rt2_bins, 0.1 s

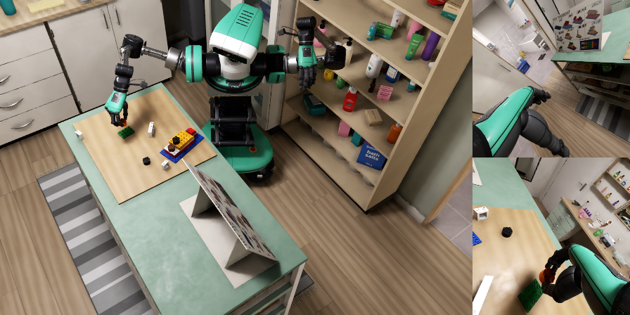R 489 -497 118, 0 -1 -100, 90 -44 0, 24, tips 15 26 124, 24 65 126, 6 65 125, -10 42 57, -21 41 51. L 420 276 277, 1 0 -100, -100 0 -1, 96, tips 15 12 123, 21 -106 124, 4 -106 125, -13 -107 122, -28 -104 102. Base. Camera 1761 -92 1412, -63 5 -78, 6 100 1

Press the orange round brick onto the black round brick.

0 135 147 130 128 129 155 230 128 128 128 128 128 128 128 128 128 128 128 128 128 128 128 128 128 128 128 128 128 0 128 128 128 128 128 128 128 128 128 128 128 128 128 128 128 128 128 128
